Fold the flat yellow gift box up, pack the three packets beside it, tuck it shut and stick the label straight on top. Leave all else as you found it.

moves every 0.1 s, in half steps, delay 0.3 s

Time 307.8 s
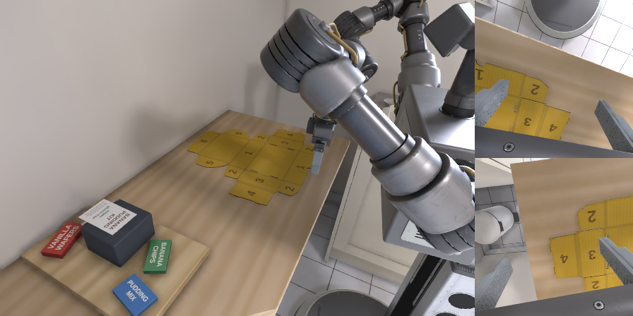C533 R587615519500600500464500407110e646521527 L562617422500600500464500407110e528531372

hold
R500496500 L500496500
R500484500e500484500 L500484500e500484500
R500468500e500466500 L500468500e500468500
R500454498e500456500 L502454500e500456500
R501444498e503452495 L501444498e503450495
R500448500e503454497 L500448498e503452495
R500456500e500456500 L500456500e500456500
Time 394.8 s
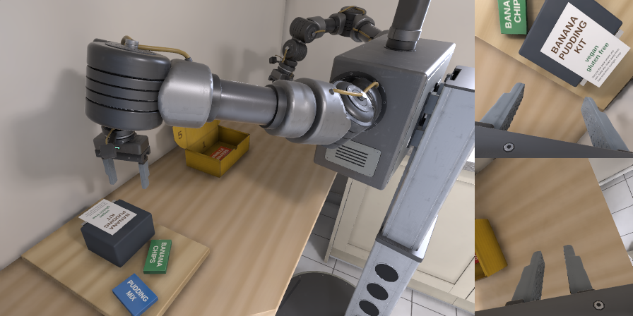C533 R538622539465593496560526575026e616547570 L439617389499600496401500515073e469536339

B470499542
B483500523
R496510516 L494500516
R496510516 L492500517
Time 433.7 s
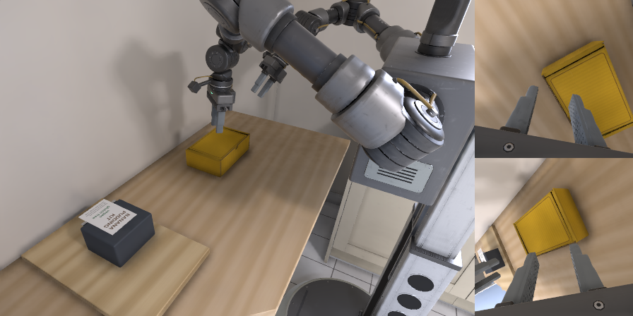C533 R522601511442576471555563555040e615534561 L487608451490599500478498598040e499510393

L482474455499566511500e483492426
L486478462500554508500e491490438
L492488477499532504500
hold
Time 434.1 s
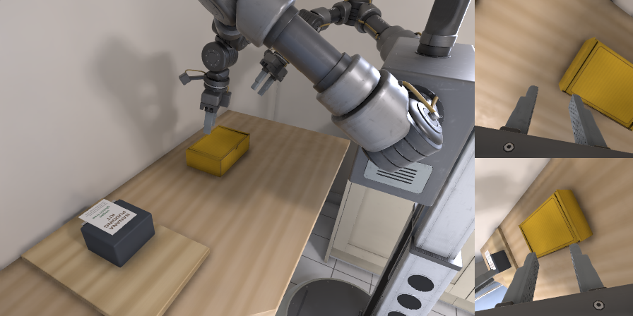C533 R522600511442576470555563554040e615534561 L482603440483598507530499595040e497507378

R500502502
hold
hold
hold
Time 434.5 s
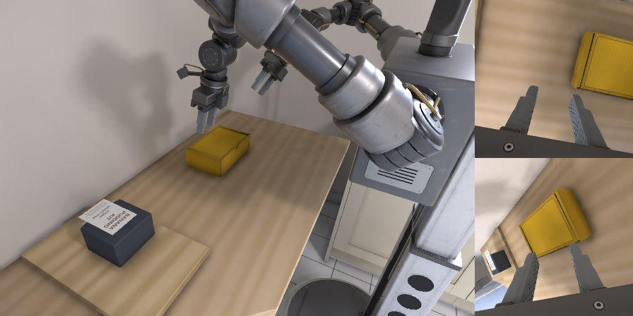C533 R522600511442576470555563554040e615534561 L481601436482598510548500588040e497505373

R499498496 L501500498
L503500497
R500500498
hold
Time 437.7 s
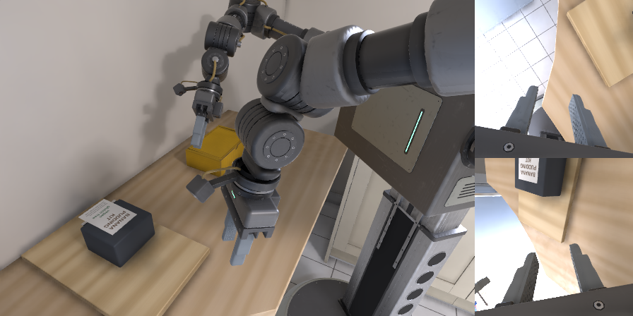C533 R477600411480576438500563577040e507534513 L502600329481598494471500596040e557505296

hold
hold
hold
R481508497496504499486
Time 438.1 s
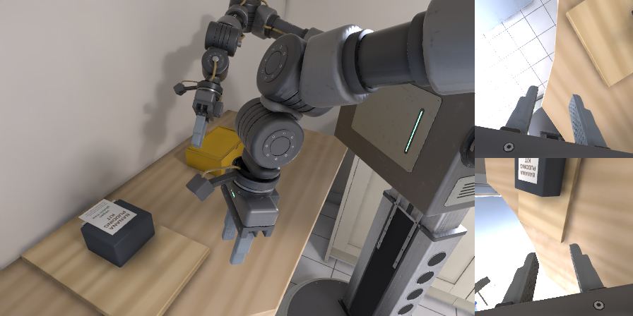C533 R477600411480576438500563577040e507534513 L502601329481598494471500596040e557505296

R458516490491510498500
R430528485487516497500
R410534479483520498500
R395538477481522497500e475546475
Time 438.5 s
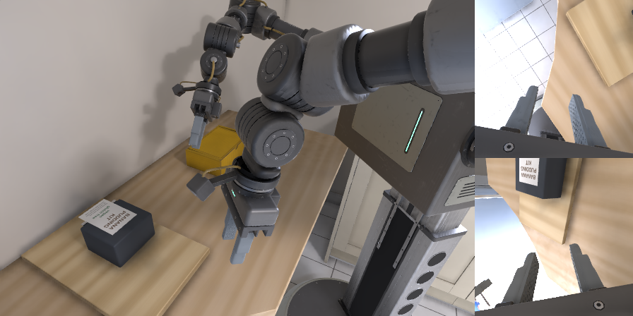C533 R473602410479574437503566575040e506537512 L502600330480598494471500596040e557505296

R389540476481524497500
R387540477481524497500
R391538476481522499500
R396534479483518498500
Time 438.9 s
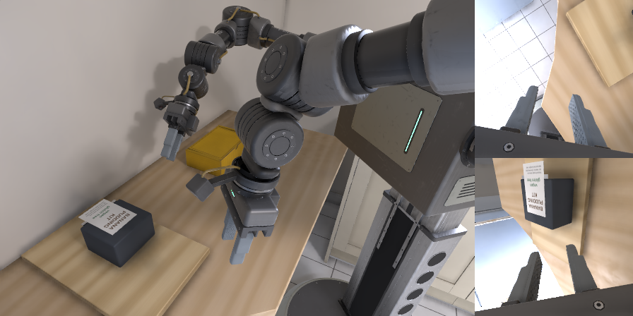C533 R453609405471567432516574565026e501546507 L502601330480598494471500596040e557505296

R406528480487516499500
R428520485490514501500e483526459
R450516488492510500500
R474506494
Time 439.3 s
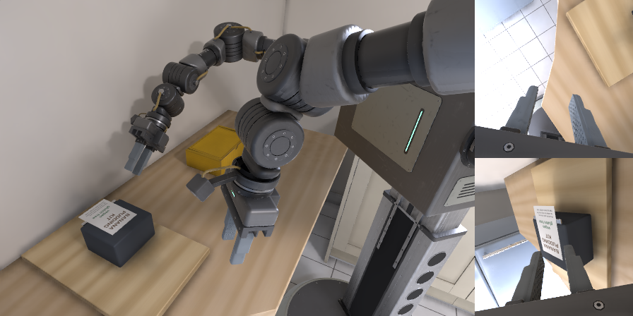C533 R430617400462559429526581553026e496557498 L502601330481598494471500596040e557505296

hold
hold
hold
R499514496485500508500
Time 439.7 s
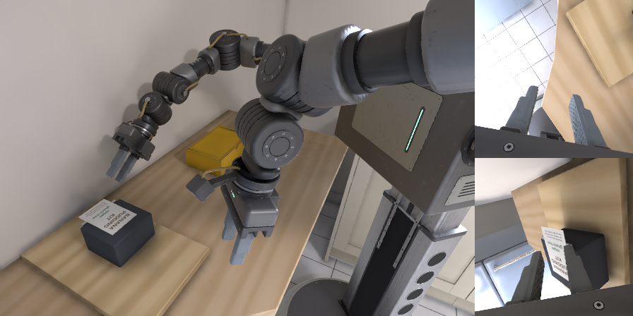C533 R425619399460557428528582550026e494559493 L502601329481598494471500596040e557505296

R496530491469502518500
R493546489458502523500
R490542486455502526497
R487536481464502521500
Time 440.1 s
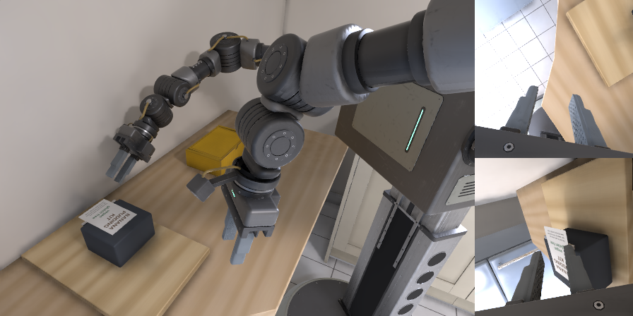C533 R425622398457548423523588542026e495567495 L502601329480598494471500596040e557505296

R484522471477502514500
R483512465487500507500
R486508469493500504477
R491504482
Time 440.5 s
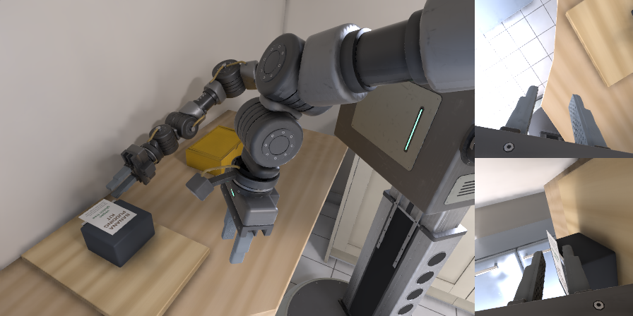C533 R422629394452521415510598519023e498586492 L502600330481598494471500596040e557505296

hold
hold
hold
hold
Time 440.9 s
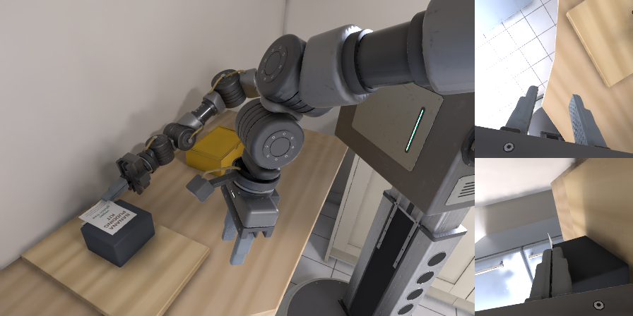C533 R420630390451518414509598515000e497589487 L502601329481598494471500596040e557505296

hold
hold
R497502503
hold
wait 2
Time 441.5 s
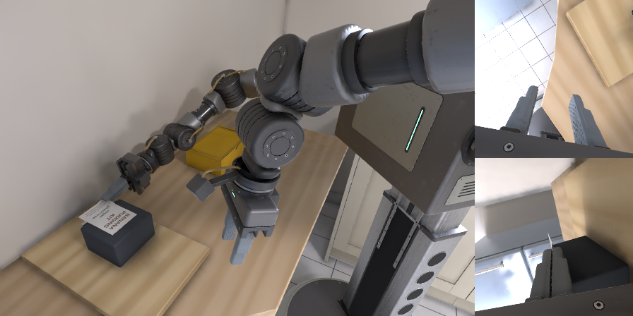C533 R420630390451518414509598515000e497589487 L502600330481598494471500596040e557505296

R495478503
R493450504
R493418504
R507406496500494500500e490438525
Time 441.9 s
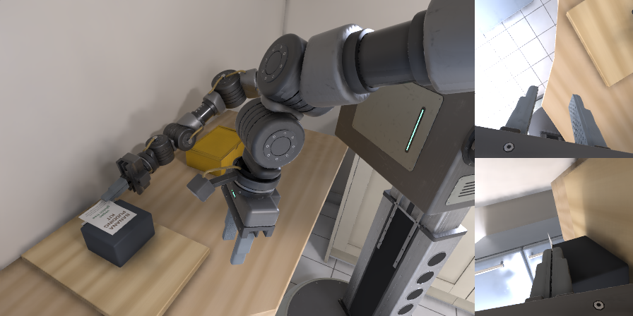C533 R420629390452518414509598515000e497589487 L502601329481598494471500596040e557505296

R547418476500474500500e490442519
R590448455500452500500e494458508
R617478442500438500500e493480489
R625494440500434500500e492490475
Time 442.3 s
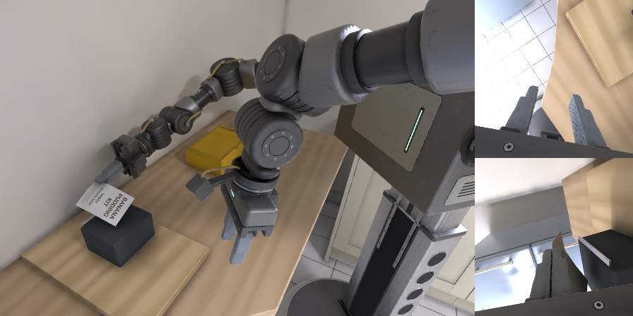C533 R422612389457518411508598516000e495578492 L502601330481598494471500596040e557505296

R626504442500434500500e488492460
R617504448500438500500
R595502460498450500500
R567500473498464500500
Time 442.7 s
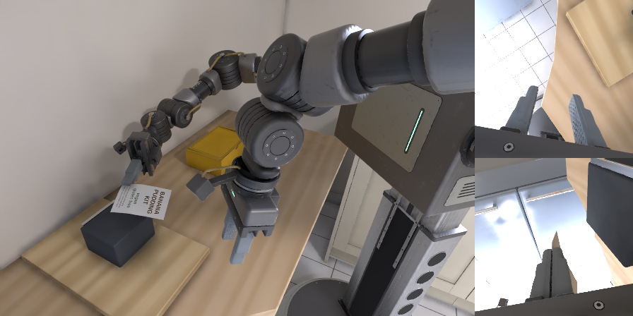C533 R447609377500518402500598518000e494574488 L502601330481598494471500596040e557505296

R538502486500480500500
R513500495
hold
R500500500
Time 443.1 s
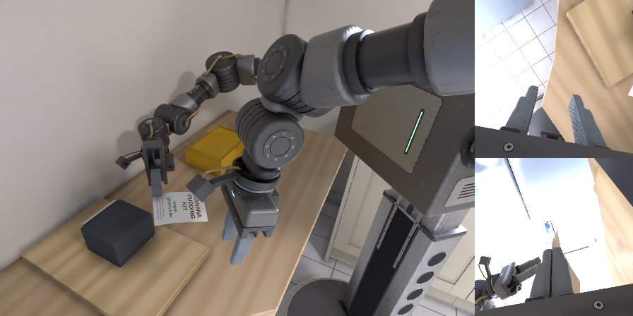C533 R462609371526517405495598517000e492574481 L502600329481598494471500596040e557505296

hold
hold
hold
R501500498
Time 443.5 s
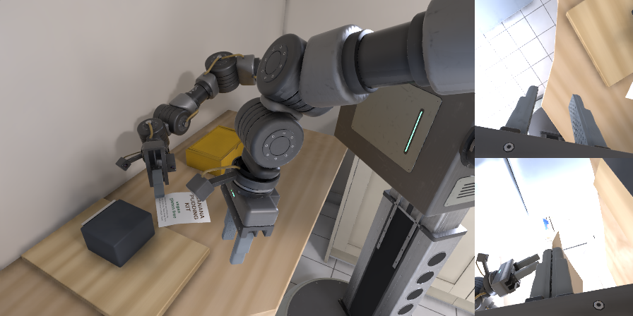C533 R462610371526517405495598517000e492574481 L502601330481598494471500596040e557505296

hold
hold
hold
B500500497
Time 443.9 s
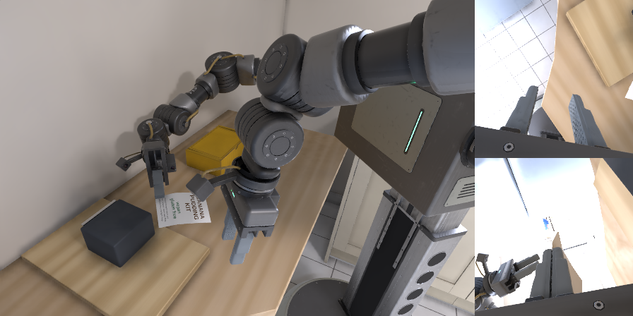C533 R462610370526517405495598517000e492574481 L502601330481598494471500596040e557505296

B500500490
B500500478
R499500504 B500500465
L499498504 B500500453
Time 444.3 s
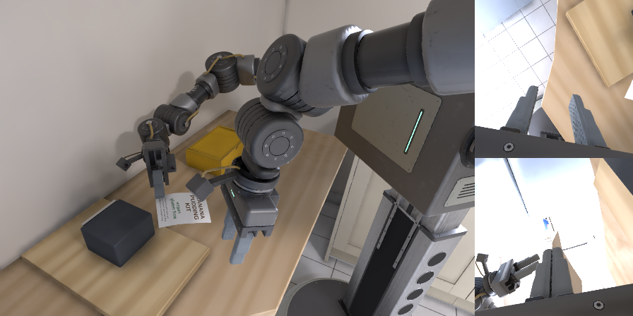C533 R462610372525518405495598517000e493574482 L501601330480598494472500596040e556505297

L498498507 B500500444
R500498506 B500500436
L500500502 B500500428
B500500425
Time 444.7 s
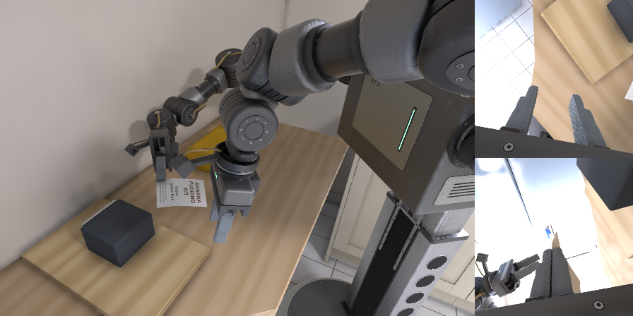C533 R459610392513517402498598517000e503574497 L492600346480598497484500599040e543505306

B500500420
B500500419
B500500419
R502500500 B500500420
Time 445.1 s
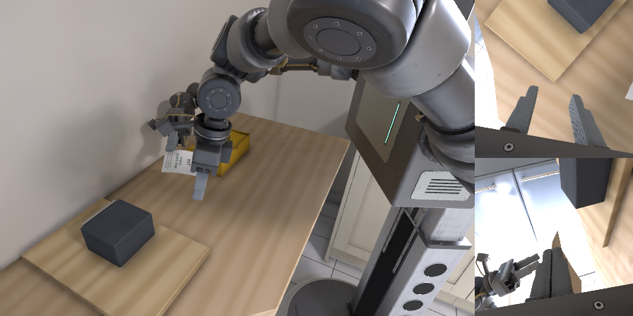C533 R459610427492517402501598517000e525574520 L482601375480598501506500600040e522505325

L502500500 B500500424
B500500431
B500500438
B500500447
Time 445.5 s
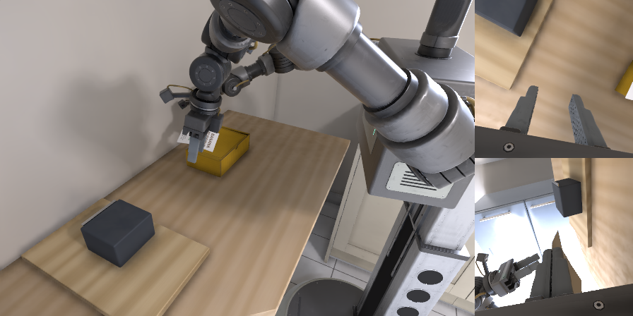C533 R468610464469517406505598517000e554574539 L478601408481598506529500596040e506505350

R499500496 L499500496 B500500457
B501500467
R499498496 L499500496 B501500479
R497498497
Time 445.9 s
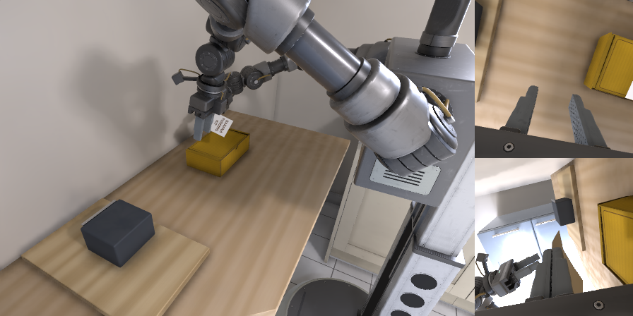C533 R479610487455517412508598515000e576574548 L480601430482598509544500590040e498506368

R497500495 L499500496
hold
hold
hold
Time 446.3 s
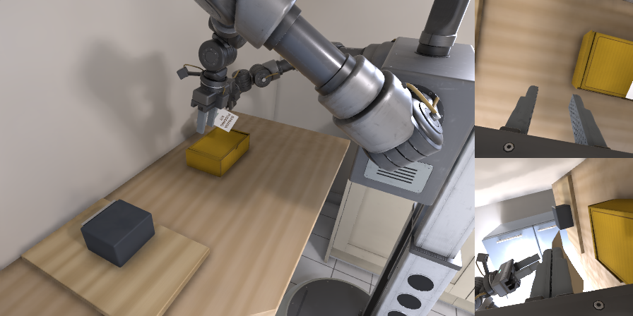C533 R482610492452517414509598515000e581574549 L481601436482598509547500588040e497506373

hold
R505522505 L495502522500500498504
R508544508 L489506546499500496500
R508564506 L480510575497500495500
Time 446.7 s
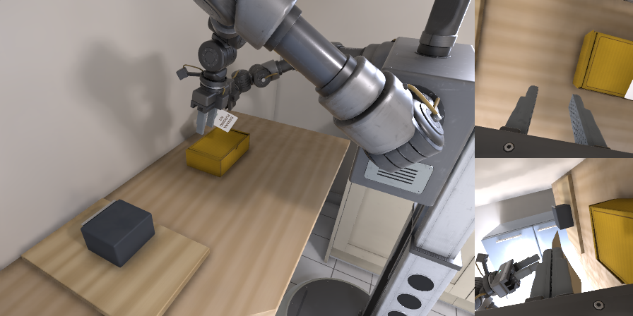C533 R482610492452517414508598515000e580574549 L481601435482598509547500588040e497506372

R505570505 L475512597497500495500
R503566503498500500500 L473516612497500495500
R499550502496500501500 L476518615496500493500
R496536499493500504500 L494528609496500493500
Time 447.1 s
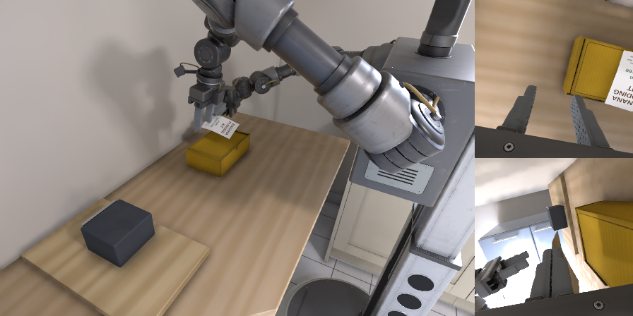C533 R483621493452517414508598515000e580581548 L477602449485599508547500588044e497510386

R494530500493500504500 L523542597496502491500
R494526501491500504500 L556556566496500493500
R497520503493500506500 L581564535496500493500e505546538
R498514499495500503500 L590562512498500492500
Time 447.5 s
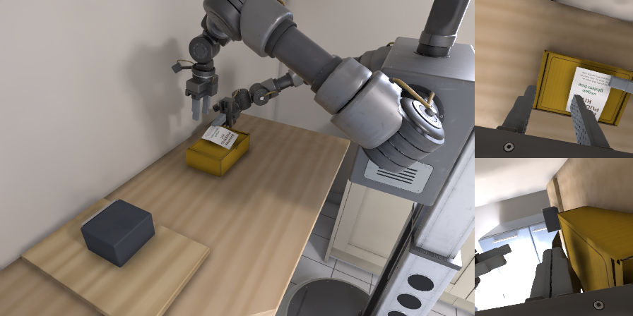C533 R482631493452512413506599511000e579590543 L477610473493600504547500588044e504521411

L584556506498500492500
R500498498500500500500 L567546504
L549532504497500497500
L528516503
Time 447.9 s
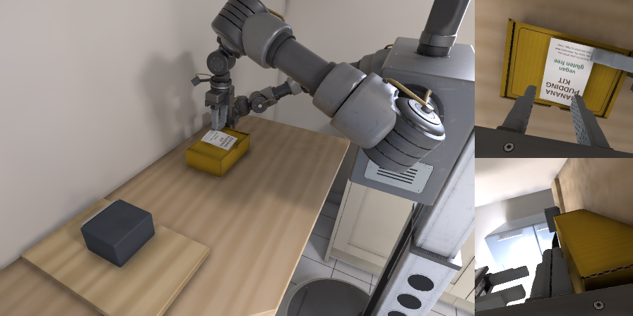C533 R482633493452508413504600507000e578595540 L493621476497600502547500588044e504529417

L509504502
L500500498
hold
L498502499
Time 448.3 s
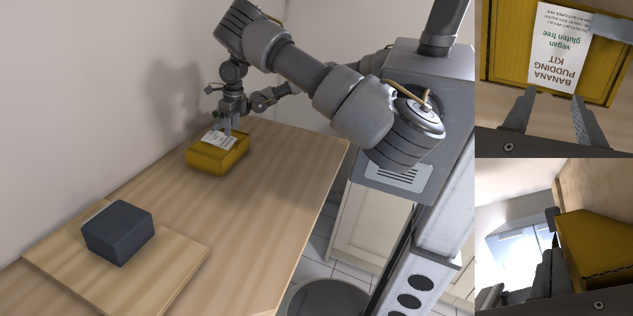C533 R482633494451509413504600507000e578595541 L500625477498600500547501588044e505532419

L496518501
L492538502
L490550502
L488550501
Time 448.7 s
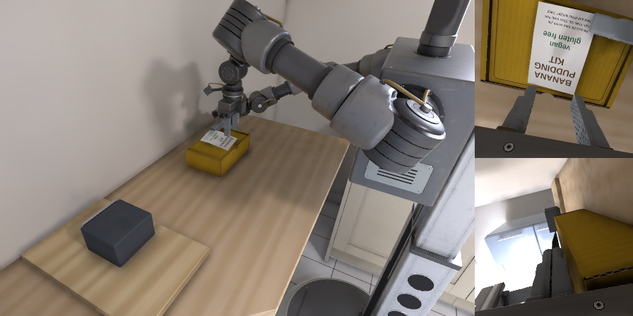C533 R482633494451509413504600507000e578595541 L499627477499600500547500588044e505533419

L494540500
L498528500
L502514500
L502506500
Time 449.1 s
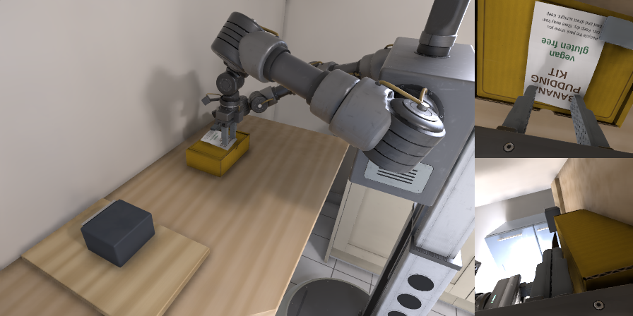C533 R482633494451509413504600507000e578595541 L497636477499600500547500588044e504540421

L502506500500502500500
hold
hold
R500500500500500500512 L502502500
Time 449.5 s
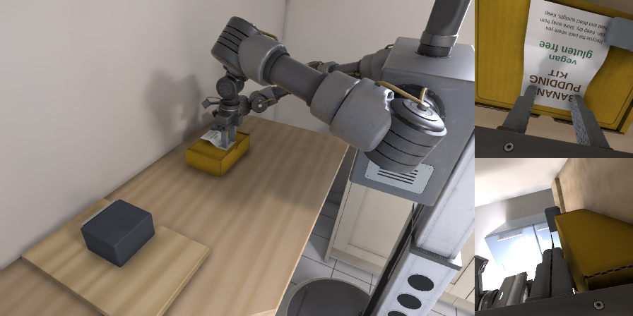C533 R482633494451509413504600508000e578595541 L497638477498600501547500588044e503541421

R500498500 L502494500
R500496500 L497486503
R502496500 L471482516
R505494497 L449488527
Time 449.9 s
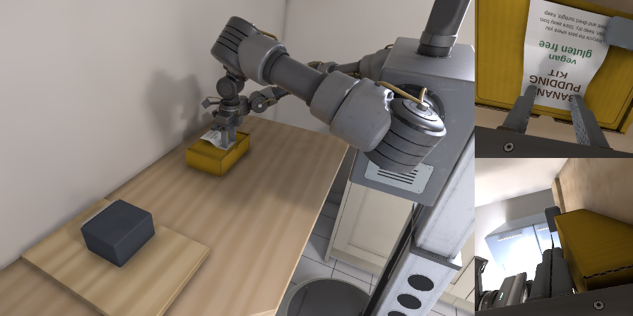C533 R482633494452508413504600507011e578595541 L497637477498600501548500588044e503540421

L453500526
L469510518
L484516508
L496514501e496520501
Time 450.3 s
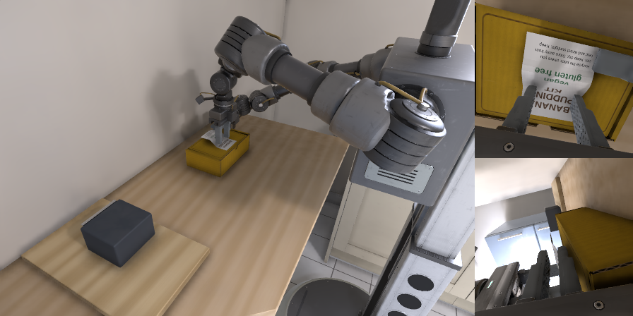C533 R482632494451509413504600508012e579594542 L490635481499600501548500588044e506542424

L500510498
L501510498
hold
R499502502
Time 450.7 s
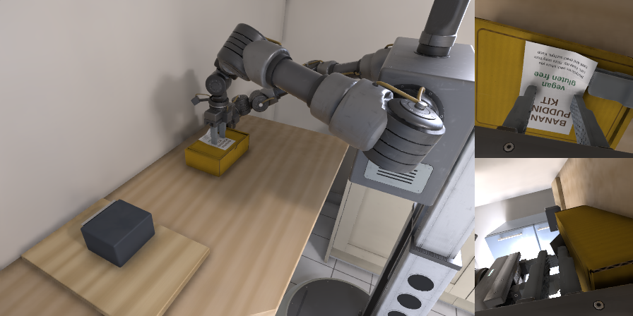C533 R482632493451509413504600508012e579594542 L488637483498600501548500588044e506545425

R501502506
R505500511
R508500516
R509500520
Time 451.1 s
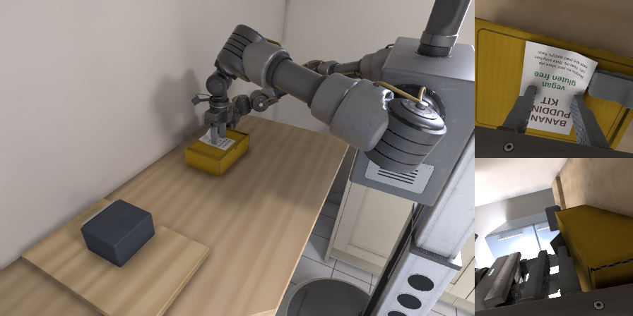C533 R483632493451509413504600507012e579594542 L488637483498600501548500588044e506545425

R513500526
R514500530
R510500522
hold
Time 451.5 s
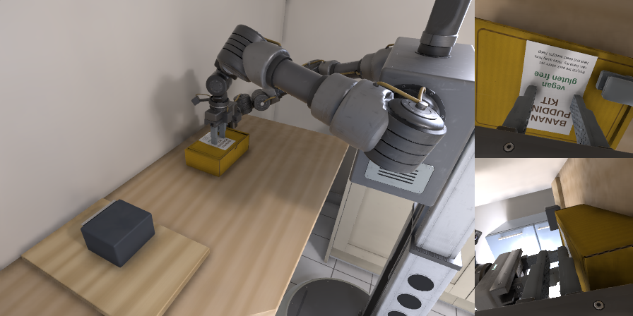C533 R485632498451509413504600508012e581594544 L488637483498600501548500588044e506545425

hold
hold
hold
hold
R499502502
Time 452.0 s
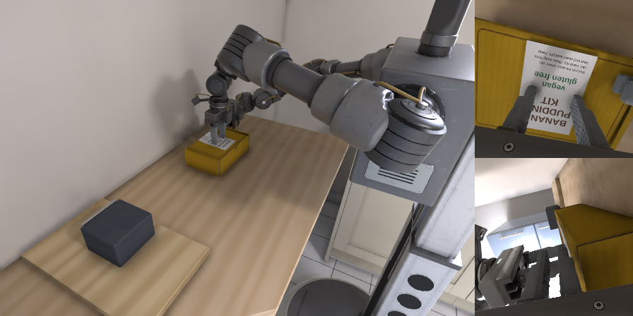C533 R486632500451509413504600507012e583593545 L488637483498600501548500588044e506545425

hold
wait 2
R506486515500500500540 L501498498
R516470531500500500540 L496488501
R528450553500500500540 L469484514
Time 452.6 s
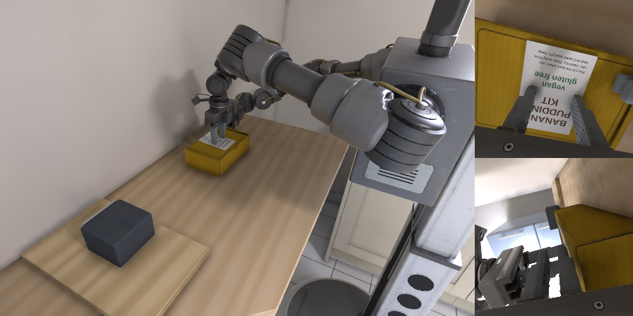C533 R486632500451509413504600507012e582594545 L488637483498600501548500588044e506545425

R538438562500500500540 L445488526500502500500e540542544
R541432572500500500533 L455500526e542548543
R540440568 L479510516
R530450554 L491514504
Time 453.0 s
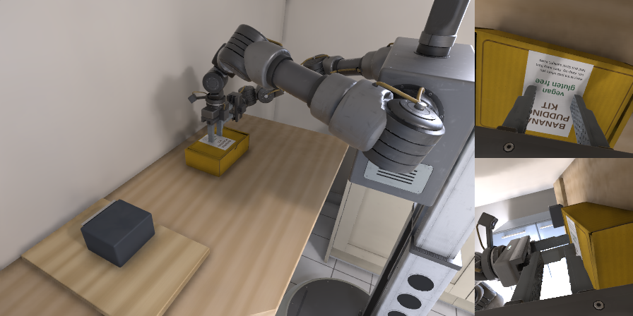C533 R491622510451509413504600508042e589587551 L481635485499600501548500588044e510548430

R521462534 L497514497
R510480516 L499510496
hold
hold
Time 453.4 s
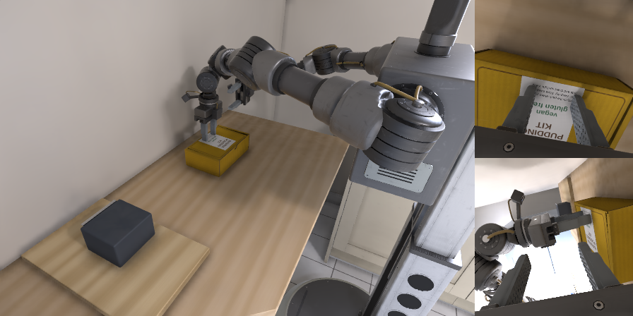C533 R498612522451509413504600508060e596580557 L479637487498600501549500587044e513553433

hold
hold
hold
hold
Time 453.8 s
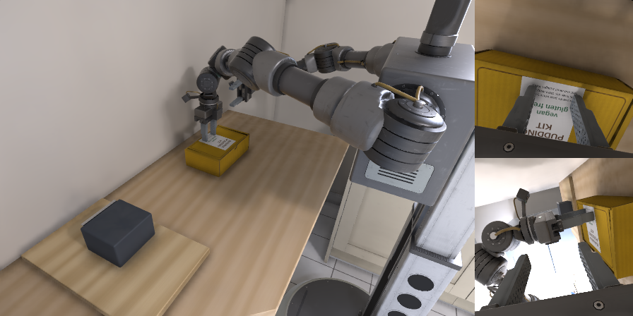C533 R498611522451509413504600508060e597580557 L479637487498600501549500587044e513553433

L500482498
L498454492500500498526
L493424471500500502500
L490410445501500506500
L487410417504500507500
L485422399506500507500
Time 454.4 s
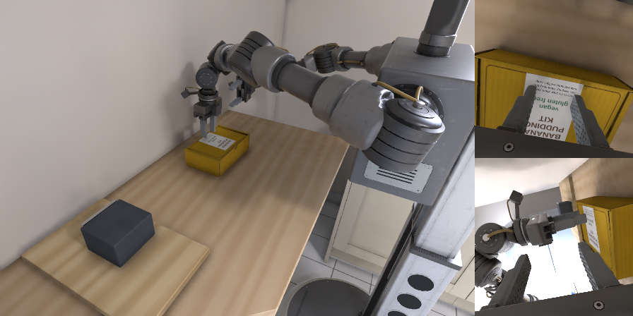C533 R498611523451509413504600507060e597580557 L478629485498600501549500587047e511546430

L482432395506500509500
L481438402504500509500
L487450423504500507500
L493464446
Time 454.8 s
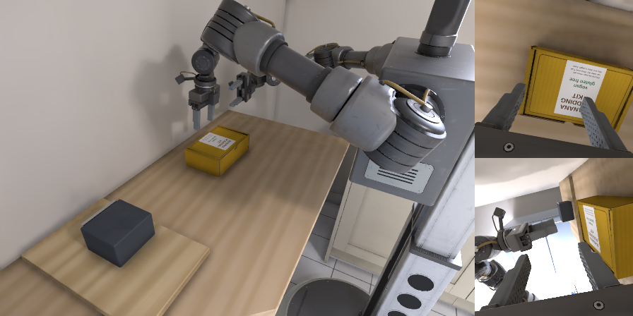C533 R498611522451509413504600508060e597580557 L475612466492600505549500587070e496528405

L497480472
L498494490
hold
hold
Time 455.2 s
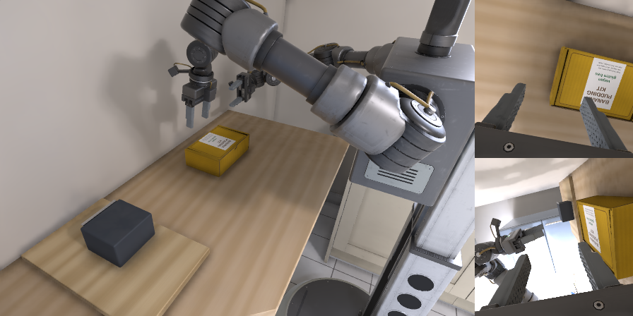C533 R498611522451509413504600508060e597580557 L473604454488599507549500587070e492521391

hold
hold
hold
hold
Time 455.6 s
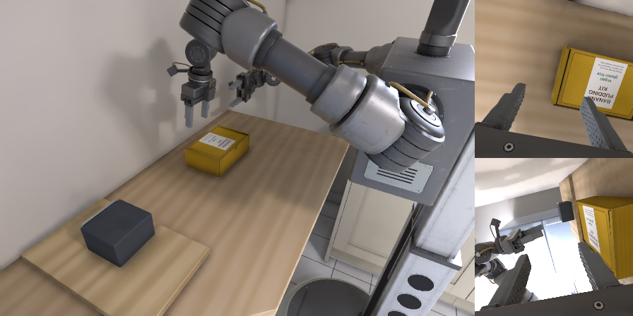C533 R498611522451509413504600507060e597580557 L473604454488599507549500587070e492521391

L500500500
hold
hold
hold
